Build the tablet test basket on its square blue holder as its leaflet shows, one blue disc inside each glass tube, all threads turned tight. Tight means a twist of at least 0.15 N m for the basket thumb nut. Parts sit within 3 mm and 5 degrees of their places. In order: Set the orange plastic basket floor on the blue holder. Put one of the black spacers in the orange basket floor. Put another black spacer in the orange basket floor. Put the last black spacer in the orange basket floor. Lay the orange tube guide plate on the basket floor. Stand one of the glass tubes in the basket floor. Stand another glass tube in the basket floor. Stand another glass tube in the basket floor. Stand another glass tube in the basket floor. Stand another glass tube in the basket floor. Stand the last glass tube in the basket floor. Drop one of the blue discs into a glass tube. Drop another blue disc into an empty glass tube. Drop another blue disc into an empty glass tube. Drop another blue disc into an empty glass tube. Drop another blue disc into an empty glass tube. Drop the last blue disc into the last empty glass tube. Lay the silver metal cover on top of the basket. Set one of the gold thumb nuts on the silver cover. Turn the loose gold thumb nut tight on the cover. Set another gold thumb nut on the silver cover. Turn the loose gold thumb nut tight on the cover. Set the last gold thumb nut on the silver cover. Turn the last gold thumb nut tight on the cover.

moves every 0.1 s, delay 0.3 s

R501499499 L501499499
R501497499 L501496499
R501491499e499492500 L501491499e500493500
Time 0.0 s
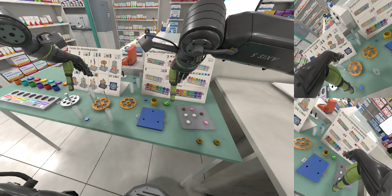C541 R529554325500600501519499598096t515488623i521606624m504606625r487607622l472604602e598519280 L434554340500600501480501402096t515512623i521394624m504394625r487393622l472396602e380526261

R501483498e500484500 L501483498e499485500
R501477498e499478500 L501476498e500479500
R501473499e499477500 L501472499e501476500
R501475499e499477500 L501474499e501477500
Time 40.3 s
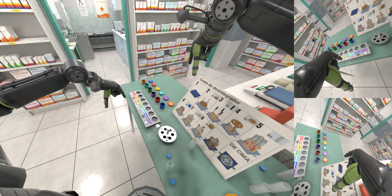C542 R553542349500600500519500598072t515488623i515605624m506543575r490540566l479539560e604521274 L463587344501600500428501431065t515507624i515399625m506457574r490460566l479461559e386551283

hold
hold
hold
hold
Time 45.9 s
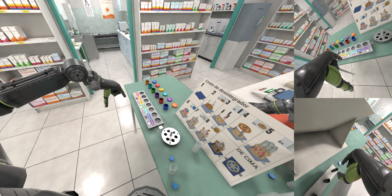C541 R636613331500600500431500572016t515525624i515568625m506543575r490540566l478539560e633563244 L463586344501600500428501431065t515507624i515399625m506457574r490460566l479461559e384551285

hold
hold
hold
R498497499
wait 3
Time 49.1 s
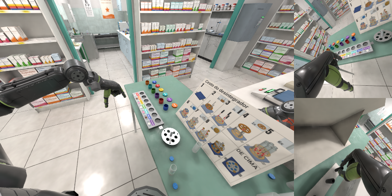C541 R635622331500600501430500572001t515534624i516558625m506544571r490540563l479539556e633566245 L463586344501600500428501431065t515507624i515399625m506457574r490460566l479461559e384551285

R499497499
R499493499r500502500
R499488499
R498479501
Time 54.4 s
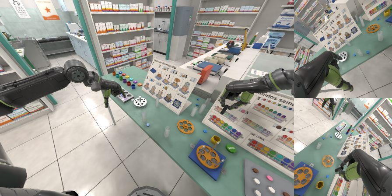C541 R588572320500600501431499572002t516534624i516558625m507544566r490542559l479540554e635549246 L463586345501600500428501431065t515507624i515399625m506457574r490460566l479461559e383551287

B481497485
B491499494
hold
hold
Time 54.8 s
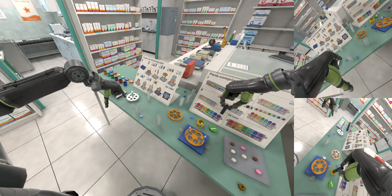C541 R588572321500600501431499572002t516534624i516558625m507544566r490542559l479540554e635549243 L463586345501600501428501431065t515507624i515399625m506457574r490460566l479461559e384552287

hold
hold
hold
hold
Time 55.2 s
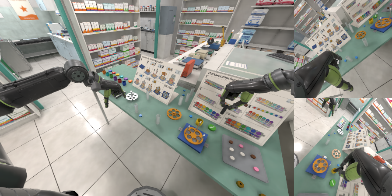C541 R588572320500600501431500572002t516534624i516558625m507544566r490542559l479540554e635549239 L463587345501600500428501431065t515507624i515399625m506457574r490460566l479461559e384551284

hold
hold
R492505500500499500500
R484511500
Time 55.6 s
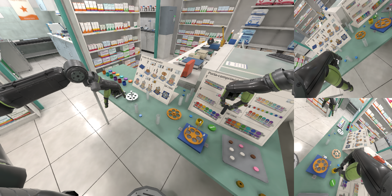C541 R588572320500600501431499572002t516534624i516558625m507544566r490542559l479540554e635549240 L463586344501600500428501431065t515507624i515399625m506457574r490460566l479461559e384551285

R476517500500498500500
R470521500500497500500
R467525501500497500500
R466527502500497500500
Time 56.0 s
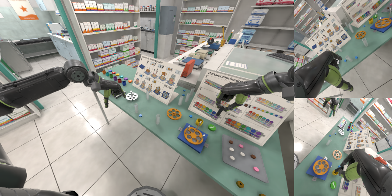C541 R584575320500600501430500572002t516534624i516558625m507544566r490542559l479540554e635550240 L463587344501600500428501431065t515507624i515399625m506457574r490460566l479461559e384551285

R467526501501497500500
R470525500501497500500
R477521500500497501500e495504514
R485516500
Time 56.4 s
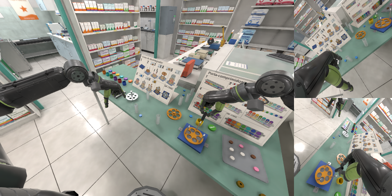C541 R570587322501600500427500568002t516534624i516558625m507544566r490542559l479540554e633553246 L463587344501600500428501431065t515507624i515399625m506457574r490460566l479461559e384551285

R492511499
R497507499
R500503499
hold
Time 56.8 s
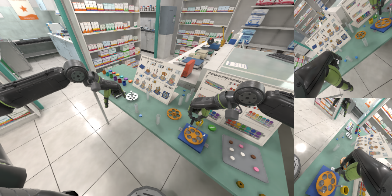C541 R561596322500600500425500566002t516534624i516558625m507544566r490542559l479540554e631555252 L463587344501600500428501431065t515507624i515399625m506457574r490460566l479461559e384551284

Rt499503499i501495498
R500499499
hold
hold
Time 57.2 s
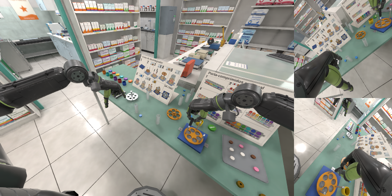C541 R560597322500600500425500566002t516534624i516558625m507544566r490542559l479540554e631556252 L463587344501600500428501431065t515507624i515399625m506457574r490460566l479461559e384551285

Rt501505499
R500500498502500500500
R499501497503500500500
R499503497
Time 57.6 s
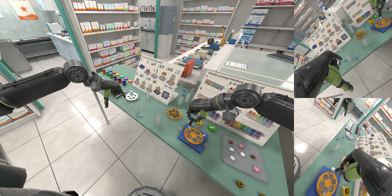C541 R560597322500600501425499566003t515533624i516557625m507544566r490542559l479540554e631556252 L463587344501600500428501431065t515507624i515399625m506457574r490460566l479461559e384551285

R500504498
R500505499
R500505499
R500503499
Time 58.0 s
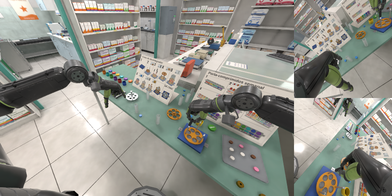C541 R560598322500600503425498566002t515534624i516557625m507544566r490542559l479540554e631556251 L463587344501600500428501431065t515507624i515399625m506457574r490460566l479461559e384551285

hold
hold
R500508499
R501518499
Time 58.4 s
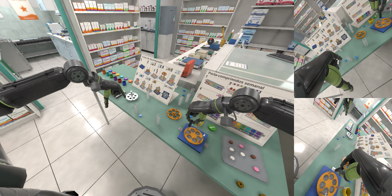C541 R560600322500600503425498566002t515534624i516557625m507544566r490542559l479540554e631557251 L463587344501600500428501431065t515507624i515399625m506457574r490460566l479461559e384551285

R501525498
R501527499
R500526499
R500523499
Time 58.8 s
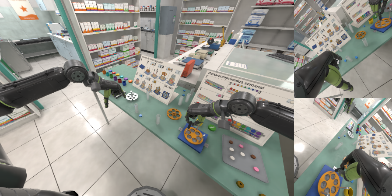C541 R560606322500600503425498566001t515535624i516557624m507544566r490542559l479540554e632559251 L463587344501600500428501431065t515507624i515399625m506457574r490460566l479461559e384551285

R500517499
R500512499t501503500i500498500
R500506499t500501500i500499500
Rt500499500i500501500
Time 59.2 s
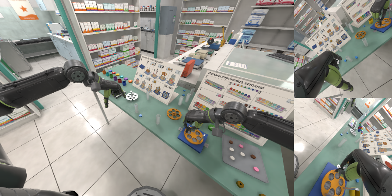C541 R560617322500600503425498566001t515535624i516557624m507544566r490542559l479540554e631563251 L463587344501600500428501431065t515507624i515399625m506457574r490460566l479461559e384551285

Rt499497500i500503500
Rt499497500i499504500
hold
Ri500502500
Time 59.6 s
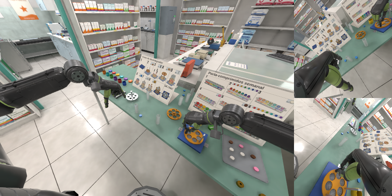C541 R560618322500600503425498566003t516533624i516557625m507545565r490542559l479540554e631565251 L463587344501600500428501431065t515507624i515399625m506457574r490460566l479461559e384551285

hold
hold
R500499498
hold
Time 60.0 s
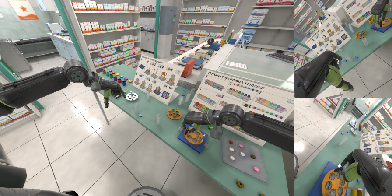C541 R560619322500600503425498566007t515531624i516561625m507545566r490542559l479540554e631565251 L463587344501600500428501431065t515507624i515399625m506457574r490460566l479461559e384551285

Rm500500501
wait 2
R500495499
R500489499
R500481499499500500500
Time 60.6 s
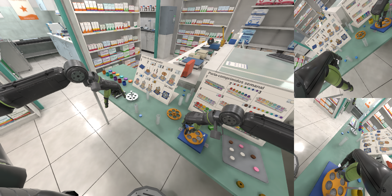C541 R560619322500600503425498566007t515530624i516561625m507545567r490542559l479540554e631565251 L463587344501600500428501431065t515507624i515399625m506457574r490460566l479461559e384551284

R500476500t500495500i499506501m500499503r500500502l500500502e500489503
R500470500m500498504e500485503
R500468500i499506500m500499504
R500467500499500499500t500498500m500499503r500500502l500500502
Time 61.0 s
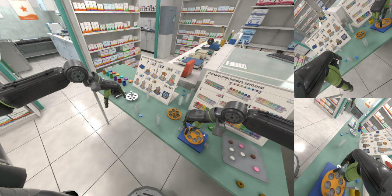C541 R560613322500600502425498566008t515530624i516561625m507544567r490542559l479540554e631563251 L463587344501600500428501431065t515507624i515399625m506457574r490460566l479461559e384551285

R500468499m499500502
R500474499t500499500m499500502r500500502
R500483499r500500502l500500502
R500491499m500501502
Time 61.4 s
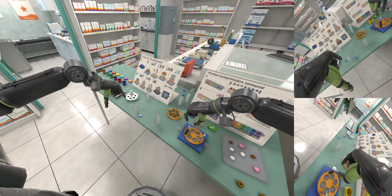C541 R560600322500600501425500566015t515526624i515568625m507543572r490542562l478540556e631557252 L463587344501600500428501431065t515507624i515399625m506457574r490460566l479461559e384551285

Rr500500502
Rr500499501l500499501
Rr500499501
Rr500499501l501499501
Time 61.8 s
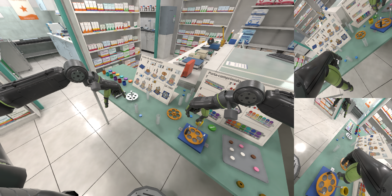C541 R560594322501600501425500566016t515525624i515569625m506543574r490542564l478540558e631555253 L463587344501600500428501431065t515507624i515399625m506457574r490460566l479461559e384551285

B504501503
B511503509
B520506515
B528509520
R499501504499500500500 B535511526
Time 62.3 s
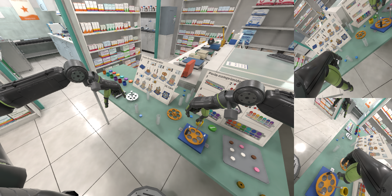C541 R560594322500600501425499566016t515525624i515569625m506544574r490540566l479539560e631555253 L463586345501600501428501431065t515507624i515399625m506457574r490460566l479461559e384551285

R499500503 B541513531
B546514535
L499499499 B550516538
B553517540
